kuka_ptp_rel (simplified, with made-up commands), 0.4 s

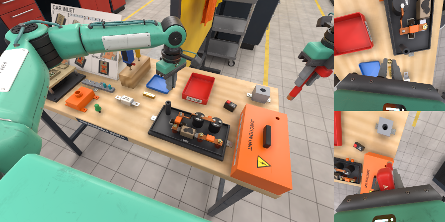R joints 112 42 -108 89 -74 88 -157, 642 -256 217, 0 0 -100, 37 -93 0, 21. L joints 91 38 -90 99 91 -90 126, 596 166 120, -1 0 -100, -90 43 1, 12. Torso joints 664. Base. Camera 129 24 550, 60 21 -77, 32 -95 0

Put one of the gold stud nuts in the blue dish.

R: PTP_REL {A1 0.27, A2 -0.03, A3 0.12, A4 -0.07, A5 0.18, A6 0.31, A7 -0.02}
R: GRIP(0.0)
L: PTP_REL {A1 -1.95, A2 0.92, A3 -0.82, A4 -15.11, A5 -1.07, A6 1.99, A7 -22.39}
L: GRIP(0.5)
SET_torso({t1 -3.4})
